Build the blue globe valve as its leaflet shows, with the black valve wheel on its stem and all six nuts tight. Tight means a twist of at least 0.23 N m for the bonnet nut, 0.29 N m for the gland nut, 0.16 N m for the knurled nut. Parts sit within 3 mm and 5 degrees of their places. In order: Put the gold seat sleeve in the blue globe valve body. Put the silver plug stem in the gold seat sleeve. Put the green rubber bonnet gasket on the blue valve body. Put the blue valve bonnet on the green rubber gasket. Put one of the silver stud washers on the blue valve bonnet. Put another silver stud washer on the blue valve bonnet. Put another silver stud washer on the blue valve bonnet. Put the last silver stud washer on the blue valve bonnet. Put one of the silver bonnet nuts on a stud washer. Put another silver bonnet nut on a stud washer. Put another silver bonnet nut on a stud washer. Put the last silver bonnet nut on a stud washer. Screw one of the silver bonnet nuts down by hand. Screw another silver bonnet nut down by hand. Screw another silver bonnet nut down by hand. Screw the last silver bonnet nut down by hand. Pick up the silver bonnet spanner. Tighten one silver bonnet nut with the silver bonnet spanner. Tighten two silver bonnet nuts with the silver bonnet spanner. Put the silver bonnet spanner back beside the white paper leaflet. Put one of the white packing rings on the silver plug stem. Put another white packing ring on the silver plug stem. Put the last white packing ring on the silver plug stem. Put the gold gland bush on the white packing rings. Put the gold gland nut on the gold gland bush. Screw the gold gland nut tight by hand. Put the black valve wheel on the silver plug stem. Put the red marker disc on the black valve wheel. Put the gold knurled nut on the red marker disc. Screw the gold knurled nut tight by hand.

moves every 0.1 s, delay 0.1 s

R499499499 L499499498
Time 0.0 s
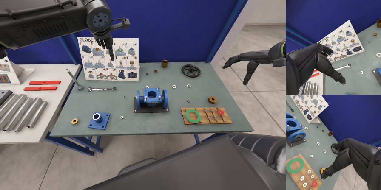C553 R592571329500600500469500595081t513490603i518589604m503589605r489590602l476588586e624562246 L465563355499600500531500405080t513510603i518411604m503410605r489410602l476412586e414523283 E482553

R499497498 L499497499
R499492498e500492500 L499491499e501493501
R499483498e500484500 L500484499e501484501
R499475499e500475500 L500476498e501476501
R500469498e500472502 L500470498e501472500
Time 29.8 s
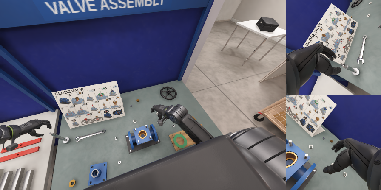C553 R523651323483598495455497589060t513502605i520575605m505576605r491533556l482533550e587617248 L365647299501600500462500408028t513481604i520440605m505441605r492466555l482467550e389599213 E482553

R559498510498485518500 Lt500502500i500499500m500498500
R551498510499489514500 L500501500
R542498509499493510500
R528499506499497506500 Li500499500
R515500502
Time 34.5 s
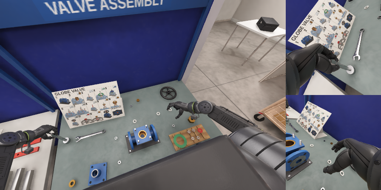C553 R548650327462592487440486579060t513502605i520575605m505576605r491533556l482533550e614591254 L367663298500600499462499407008t513474604i520455606m505453605r492466552l482467548e394604216 E482553

L500469499t501484495i498509496r500500498l501500498
L501455499t502482494i497510496m500509496r500500498l500500498
L504444499t502480493i497510496m500510495r500500498
L508437500t502480492i497510495r500499498l500500498
L520439501i497511495m499511494l500499499e483475485
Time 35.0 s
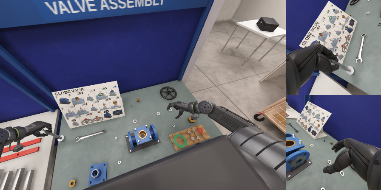C553 R548650327462592487440486579060t513502605i520575605m505576605r491533556l482533550e614591254 L368647298500600499462499407007t513474604i520455605m505452605r492466549l482467545e391600212 E482553

L536449501r500499499l500499499e486478483
L552463501e493487485
L562477501e501498489
L567485501r499499499l500499499e505505493
L569490501
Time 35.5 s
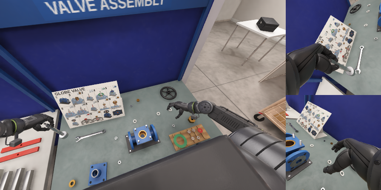C553 R548650327462592487440486579060t513502605i520575605m505576605r491533556l482533550e614591254 L386630299499600499463499407007t512473604i519455605m504452605r492465548l482466543e386593206 E482553

L569493501501501498500
L568493502501503499500e505509508
L568493502500505499500e502507513
L568493501500506499500e500504519
L568493501500508499500e501506524
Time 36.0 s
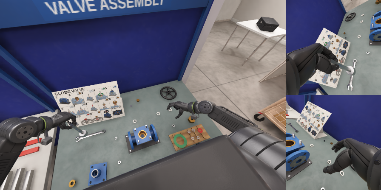C553 R548650327462592487440486579060t513502605i520575605m505576605r491533556l482533550e614591254 L415627300499600499459499409007t512473604i519455605m504452605r491465547l482465543e388597207 E482553

L568493501500508499500e500504530
L569492501500509499500e500504537
L568492501500509499500e501502542
L568493501501509499500e505503547
L568493501501509499500e509502551
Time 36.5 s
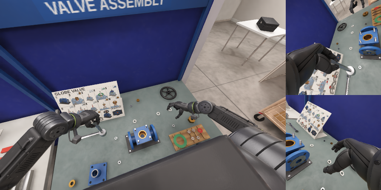C553 R547650327462592487440486579060t513502605i520575605m505576605r491533556l482533550e614591254 L445625300499600499448499414007t512473604i519455605m504452605r491465547l482465543e389599221 E482553

L568493501500509499500e513501556
L568492501500509499500e517498560
L568493501500509499500e521494562
L567494501500508499500e525490563
L564497500500508499500e528487560
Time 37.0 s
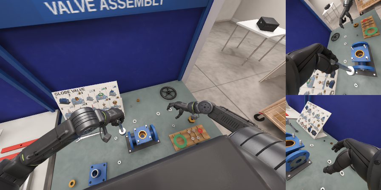C553 R547650327462592487440486579060t513502605i520575605m505576605r491533556l482533550e614591254 L475623301500600499438499422007t512473604i519455605m504452605r491465547l482465543e395599245 E482553

L559502500500508500500e529487553
L549510500500507500500e526487543
L537518500501505500500e521490531
L524522499501503499500e514497516
L513521499e509502505
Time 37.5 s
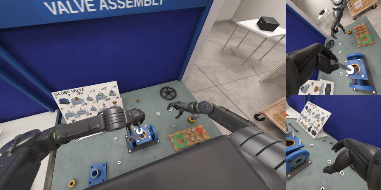C553 R547650327462592487440486579060t513502605i520575605m505576605r491533556l482533550e613591254 L496627301499600499431499428007t512473604i519455605m504452605r491465547l482465543e407594266 E482553

L506515499500501499500t501481493i498512495r500499500
L502509499
L500504499
hold
hold
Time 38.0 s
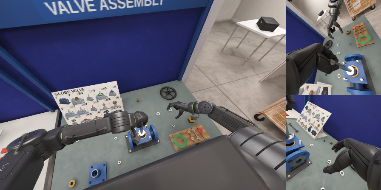C553 R547650327462592487440486579060t513502605i520575605m505576605r491533556l482533550e613591254 L499633301500600499430500429006t511473604i520456605m504452605r491464547l482465543e409596267 E482553

hold
hold
hold
hold
hold
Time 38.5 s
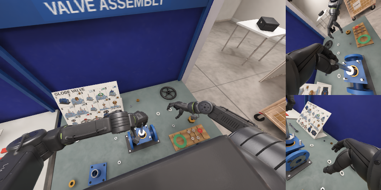C553 R547650327462592487440486579060t513502605i520575605m505576605r491533556l482533550e613591254 L499633301500600499430500429006t511473604i520456605m504452605r491464547l482465543e409596267 E482553

L499498498
L498498498
hold
hold
hold
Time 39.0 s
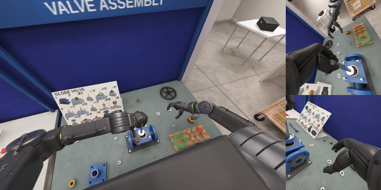C553 R547650327462592487440486579060t513502605i520575605m505576605r491533556l482533550e613591254 L499633301500600500430500429006t511473604i520456605m504452605r491464547l482465543e409596267 E482553

hold
L500499497
L501500495501500500500
L501501494501500499500
L501502494501500499500
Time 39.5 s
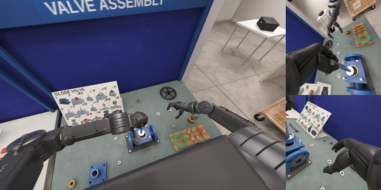C553 R547650327462592487440486579060t513502605i520575605m505576605r491533556l482533550e613591254 L499634301501600500430500429006t511473604i520456605m504452605r491464547l482465543e409596266 E482553

L500503496501500499500
L500504497
L499505498
L499505499t503481493
L499505499
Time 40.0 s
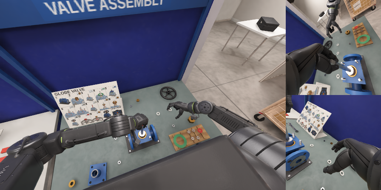C553 R547650327462592487440486579060t513502605i520575605m505576605r491533556l482533550e613591254 L499636300502600501430502429006t511473604i520456605m504452605r491464547l482465543e409598265 E482553

L499504498
L499504498
L499504498
L500505499
L500505499
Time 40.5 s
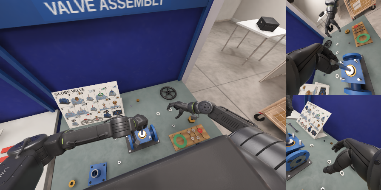C553 R547650327462592487440486579060t513502605i520575605m505576605r491533556l482533550e613591254 L499639300502600501430502429006t512473604i520456605m504452605r491464547l482465543e409599264 E482553

L500505499
L499504498
L499504498
L499504498
L499505498
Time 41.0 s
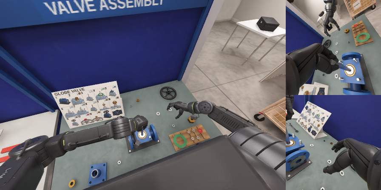C553 R547650327462592487440486579060t513502605i520575605m505576605r491533556l482533550e613591254 L499642300502600501430502429006t512473604i520456605m504452605r491464547l482465543e409600263 E482553

L499505499
L499505499
L499504499
L500504498
L500505498t502485495i498509496m501508496
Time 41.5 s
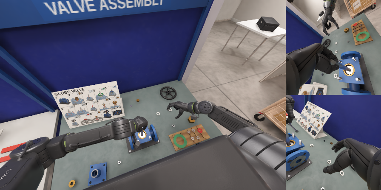C553 R547650327462592487440486579060t513502605i520575605m505576605r491533556l482533550e613591254 L499645300502600501430502429006t512473604i520456605m504452605r491464547l482465543e409601262 E482553

L499504498t501495499i499503499m500503499
Lt500501500i500499500m499500500
Lt500501500i500498500m499499500
L499500499t500501500i500498500m500498500
Lt500502500i500498500m500498500
Lt500505500i500493500m500494500r500501501l500500501
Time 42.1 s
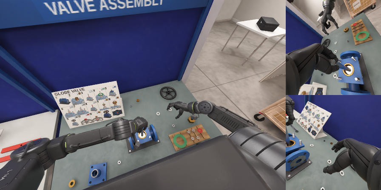C553 R547650327462592487440486579060t513502605i520575605m505576605r491533556l482533550e613591254 L499646300502600501430502429011t511476604i520454605m504450606r491464547l482465543e409601261 E482553

Lt501506500i499486499m501491499r500500503
Lt501503500i499485499r500502505l500502504
Li500493500m501497500r500501503l500501503
Li500500501r500502503l501501504
Lr500501503l501501503
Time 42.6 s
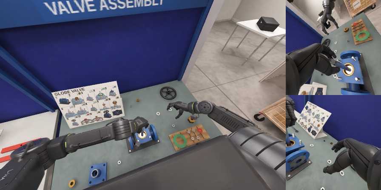C553 R547650327462592487440486579060t513502605i520575605m505576605r491533556l482533550e613591254 L499646300502600501430502429028t512481604i520439605m505441605r491466552l481467546e410601261 E482553

Li500502500
Lr500500502
Ll500500501
hold
L499498499
L495490502
L491482507
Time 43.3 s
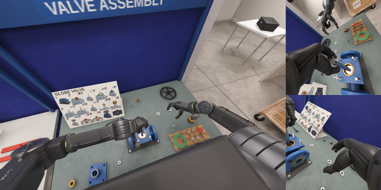C553 R547650327462592487440486579060t513502605i520575605m505576605r491533556l482533550e613591254 L499646300502600501430502429026t512481604i520442605m505441605r491466555l482467550e409601261 E482553

L485477513
L482476516
L482478516
L485482513
L491489507
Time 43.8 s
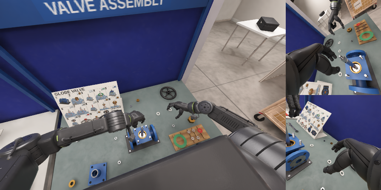C553 R547650327462592487440486579060t513502605i520575605m505576605r491533556l482533550e613591254 L494637306502600501430502429026t512481604i520442605m505441605r491466555l482467550e405595264 E482553

L495495502
hold
L499499499
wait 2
L500499499500500499500
L501497500500499497500
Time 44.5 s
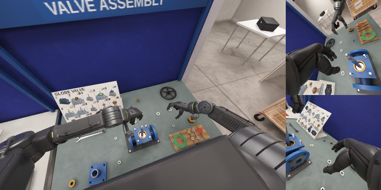C553 R547650327462592487440486579060t513502605i520575605m505576605r491533556l482533550e613591254 L491635308502600501430502429026t512481604i520442605m505441605r491466555l482467550e403593264 E482553

L501494503499498495500e501509493
L499491505498497493500e503516487
L496490508497496490500e505523480
L491489510497495488500e505527473
L483490512496493485500e507531466
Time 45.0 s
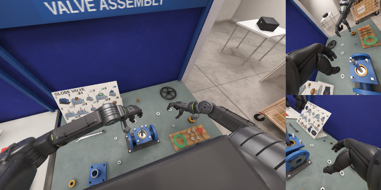C553 R547650327462592487440486579060t513502605i520575605m505576605r491533556l482533550e613591254 L492631310512599498433506426026t512481604i520442605m505441605r491466555l482467550e404597261 E482553

L473493513496491484500e508532459
L460498512496489484500e509532452
L447504509497487485500e510530445
L434512503497484486500e510527440
L423519495497483488500e510522436
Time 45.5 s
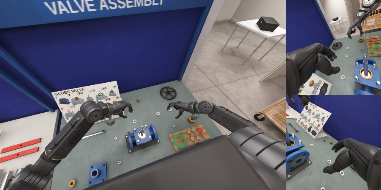C553 R547650327462592487440486579060t513502605i520575605m505576605r491533556l482533550e613591254 L477630316535593495447516416026t512481604i520442605m505441605r491466555l482467550e407611242 E482553

L414526484498482491500e511516433
L409529473498481494500e511510432
L407531463498481497500e511504433
L408530454498482500500e510498437
L414526448498483502500e509494442
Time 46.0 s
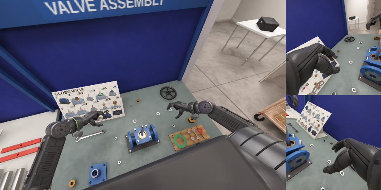C553 R547650327462592487440486579060t513502605i520575605m505576605r491533556l482533550e614591254 L440641308547588504475518405026t512481604i520442605m505441605r491466555l482467550e411617214 E482553

L422521446498485504500e507490448
L433516448498488506500e506489456
L445510454498490506500e505488464
L458507463498493505500e503490473
L472504474499495504500
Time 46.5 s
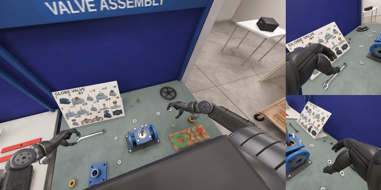C553 R547650328462592487440486579060t513502605i520575605m505576605r491533556l482533550e614591255 L409649287541591511493515401026t512481604i520442605m505441605r491466555l482467550e415614192 E482553

L485502485
hold
hold
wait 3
L501500500
hold
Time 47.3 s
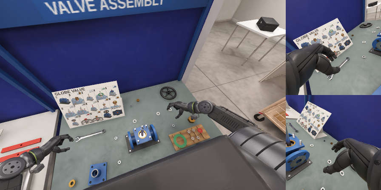C553 R547650328462592487440486579060t513502605i520575605m505576605r491533556l482533550e614591255 L404649282538592512496514401026t512481604i520442605m505441605r491466555l482467550e415612187 E482553

L501500500
hold
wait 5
Rt499500500i499501500m500499500
Rt499497500i498505500m499489497
Rt500493500i496509500m499471485
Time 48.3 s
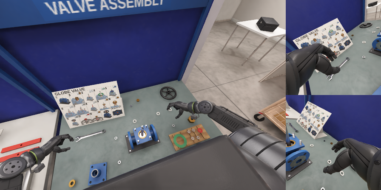C553 R547650328462592487440486579060t513502605i519576606m505575605r491533556l482533550e614591255 L404649282538592512496514401026t512481604i520442605m505441605r491466555l482467550e415612187 E482553

Rt500489499i494511499m499467469
Rt500491498i495508498m500475466
Ri498504499m500491476
Ri499502499m500497488
Rm501499495
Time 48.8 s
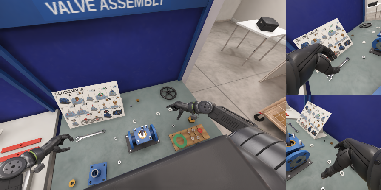C553 R547650328462592487440486579060t513491603i513589604m504537566r491533556l482533550e614591255 L404649282538592512496514401026t512481604i520442605m505441605r491466555l482467550e415612187 E482553

Rt500499500m501499497
hold
R501503496t500508501i499496501
R506512488499500500500t500512497i499491495
R511524477498500499500t500511494i500489491
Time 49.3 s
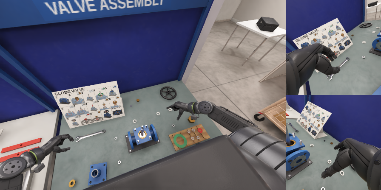C553 R548651327462592487440486579053t513494604i513583606m505536562r491533556l482533550e614591254 L404649282538592512496514401026t512481604i520442605m505441605r491466555l482467550e415612187 E482553

R517535467497500497500t500511488i500491487
R520543461496499496500t501511489i501491490
R521548460495499496500t501512493i501490495
R519551463495500496500t501510497i501490498
R515552470496500496500t500503499i500498499
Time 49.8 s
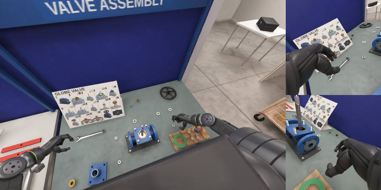C553 R555668313466592482439493579024t514514591i513564592m505536562r491533556l482533550e612593245 L404649282538592512496514401026t512481604i520442605m505441605r491466555l482467550e415612187 E482553

R511549478496500496500t500503499i500497499m500500499r500501499l500500499
R507540486t500499500m500501500r500501500l500500501
R504530493498500498500t500501500i500497500m500500501l500500501
R502518497t500502500i500500501m500500501
R500510498i500497499m500500499r500500499l500500499
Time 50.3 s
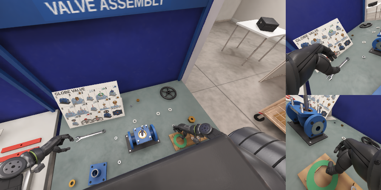C553 R559686305469592478439499579019t514517591i514560591m505537563r491534555l482533550e605601241 L404649282538592512496514401026t512481604i520442605m505441605r491466555l482467550e415612187 E482553

Rt500502500i500499500m500500499r500499500l501500500
Rt500502499i500497499l501500499
Rt501501500i500501501m500500501l501500500
hold
Rt500500501
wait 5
R500500501
hold
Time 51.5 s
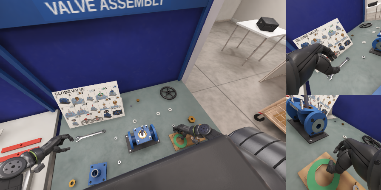C553 R559688304470593477439499579015t514520591i514559592m505537563r492533556l483533550e604602241 L404649282538592512496514401026t512481604i520442605m505441605r491466555l482467550e415612187 E482553

hold
hold
R501510500
R501520499500500499500
R501525499
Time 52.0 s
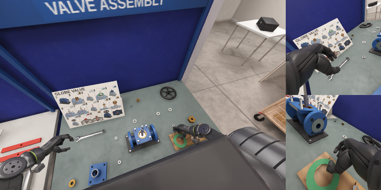C553 R559689305470593477439499579015t514520591i514559592m505537563r492533556l483533550e603603242 L404649282538592512496514401026t512481604i520442605m505441605r491466555l482467550e415612187 E482553

R500521499
R500513500
hold
hold
R500500499
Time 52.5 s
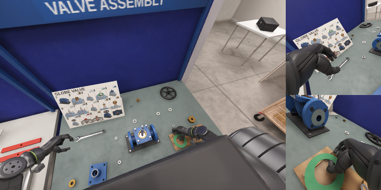C553 R560696305470593477439500579015t514520591i514559592m505537563r492533556l483533550e598608243 L404649282538592512496514401026t512481604i520442605m505441605r491466555l482467550e415612187 E482553

Rt500503500i500497500
Rt501505500i501495500
Ri501495500
Ri500495500
Ri500495500
Rt500502500i501495500
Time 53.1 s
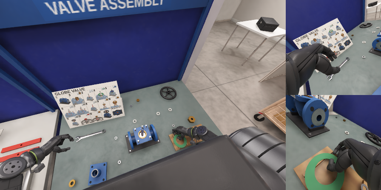C553 R560697305471593477439500579008t515525591i515554592m505537563r492533556l483533550e598608243 L404649282538592512496514401026t512481604i520442605m505441605r491466555l482467550e415612187 E482553

Rt500502500i501495500
Rt499500499i500498499
Rt500503498i500496498m500500498r500501499l500500499
Rt500504497i500496497m500500497r500500497l500500498
Rt501506498i501495498
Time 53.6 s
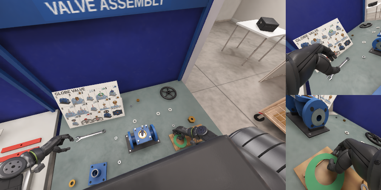C553 R560696305471593477439500579006t515524591i515550592m505537562r492534555l483533550e598608243 L404649282538592512496514401026t512481604i520442605m505441605r491466555l482467550e415612187 E482553

Rt501506497i501494497m500500497r500500498l500500498
Rt501504498i501496498r500500498l500500498
Rt500503499i500497499m500500497r500500498
Rr500501498l500501499
hold
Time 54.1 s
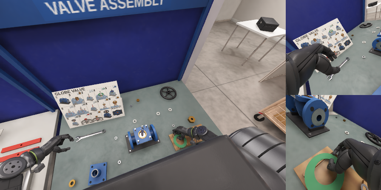C553 R560697305471593477439500579006t515525591i515550592m505537557r492534551l482533546e598608243 L404649282538592512496514401026t512481604i520442605m505441605r491466555l482467550e415612187 E482553

R500499500
R500492500
R500482500500498500500
R500468500499494498500
R499456500499490496500
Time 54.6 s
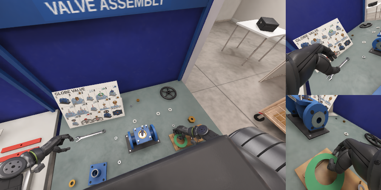C553 R560693305471593477438500578006t515525591i515550592m505537556r492534550l482534546e600606243 L404649282538592512496514401026t512481604i520442605m505441605r491466555l482467550e415612187 E482553

R497445500498486495500
R492438500498483494500t501505498i501496498
R482437499497481494500i501495498m500500499r500501499l500500499
R472439497497480493500i501495497r500501498
R461444496497480493500t500506497i501494497m500501498l500501498
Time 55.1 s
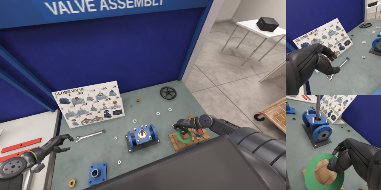C553 R556668305486594470422508562006t515525591i515550592m505537556r492535550l482534545e614590249 L404649282538592512496514401026t512481604i520442605m505441605r491466555l482467550e415612187 E482553

R453449495497481493500r500501498
R449454494497481493500m500501498
R447456494497481493500l500500499
R446457495497481493500e473526545
R445457495497481493500e466525553
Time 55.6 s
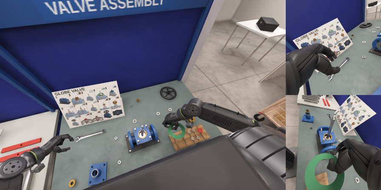C553 R536647302507593465409520537007t515525591i515550592m505538553r492536548l481535543e614587265 L404649282538592512496514401026t512481604i520442605m505441605r491466555l482467550e415612187 E482553

R445458495498481494500e459520561
R445459495498481494500e456505571
R445459494497482494500e452485581
R446459494497482493500e447466585
R446462494497482493500e439457580
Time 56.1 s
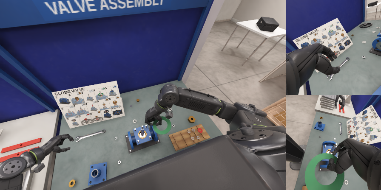C553 R512629300526590466405531509007t515525591i515550592m505538553r492536548l481535543e597593293 L404649282538592512496514401026t512481604i520442605m505441605r491466555l482467550e415612187 E482553

R445467494498481493500e430455569
R449487493498481493500e430463552 L501499499500500500500
R456511494498482493500e435472536
R471531495498485494500e449483521
R485539498499487496500e463489512
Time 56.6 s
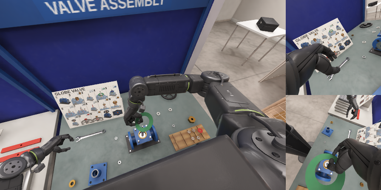C553 R492623297545585473411541482006t515525591i515550592m505538553r492536548l481535543e569577320 L404649282538592511496514401026t512481604i520442605m505441605r491466555l482467550e416612187 E482553

R495537499500491498500e477492507 L501499499
R500530500e486494504
R501520500e492494503
R501511500e496498501
R501505499t501505498i501495497r500500499
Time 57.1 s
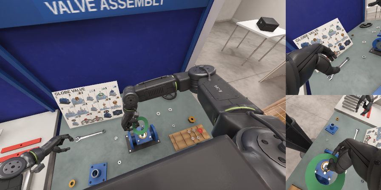C553 R489637297550583477415544472006t515525591i515550592m505538553r492536548l481535543e558573324 L404649282538592511496514401026t512481604i520442605m505441605r491466555l482467550e416612187 E482553

R501502499500500500500t500503499i500497499r499500500
Rm500499502r500499501l501500501
Rm500499503r500499502l501499502
Rr500499502
hold
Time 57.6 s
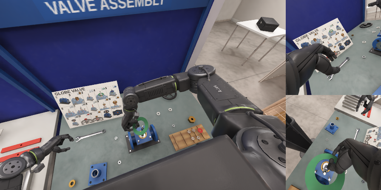C553 R489638297550583477415544472006t515525591i515550592m505537555r492535549l482534544e558573324 L404649282538592511496514401026t512481604i520442605m505441605r491466555l482467550e416612187 E482553

hold
hold
hold
R502499499
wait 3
R502503499
R502507499
R502514499
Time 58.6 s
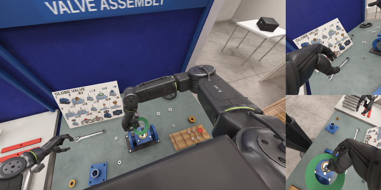C553 R489638297550583477415544472006t515525591i515550593m505537556r491535550l482534545e558573324 L404649282538592511496514401026t512481604i520442605m505441605r491466555l482467550e416612187 E482553

R502518500
R502523499
R502525499
R501527499
R501527499i501496497m500500501r500500501l500500501
